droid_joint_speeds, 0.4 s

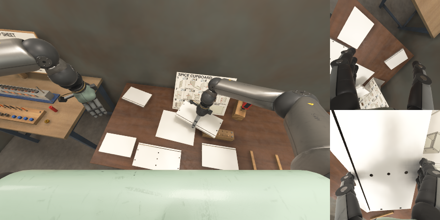R joints 66 37 -95 80 -67 -17 165, 537 -238 113, 2 -1 -100, 82 -57 2, 126, tips 0 -81 142, 23 81 142, 0 81 142, -23 81 142. L joints 121 63 -128 121 -70 -8 -9, 495 352 357, 23 8 -97, 87 43 24, 126, tips 0 76 145, 23 -74 147, 0 -74 147, -23 -74 147. Torso joints 922. Base. Head 0 57. Camera 129 -3 854, 54 0 -84, 0 -100 0

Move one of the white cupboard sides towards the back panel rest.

[0.00, -0.01, 0.00, -0.01, 0.00, 0.00, 0.00, 0.00, 0.000, 0.000, 0.000, 0.000, 0.000, 0.000, 0.000, 0.000, 0.000, 0.000, 0.000, 0.000, 0.00, 0.00, 0.00, -0.01, 0.00, 0.00, -0.01, 0.00, 0.000, 0.000, 0.000, 0.000, 0.000, 0.000, 0.000, 0.000, 0.000, 0.000, 0.000, 0.000, 0.000, -0.006, -0.226, -0.334, 0.00, 0.00]
